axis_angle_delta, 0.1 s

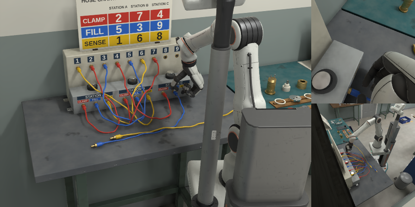R 608 183 47, 15 51 -85, 26 -85 -46, 8, tips 24 46 154, 25 88 157, 9 62 105, -14 57 94, -30 55 85. Base. Camera -1064 387 926, 87 -5 -49, -5 -100 2

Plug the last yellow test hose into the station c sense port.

position: -1.3 -2.5 0.7; rotation: -0.39 -0.13 -0.91 5.5; gripper: 0.8; thumb: 0.0 0.0 0.0; index: 0.0 0.0 0.0; middle: 0.0 0.0 0.0; ring: 0.0 0.0 0.0; little: 0.0 0.0 -0.1
base: 0.0 0.0 0.0
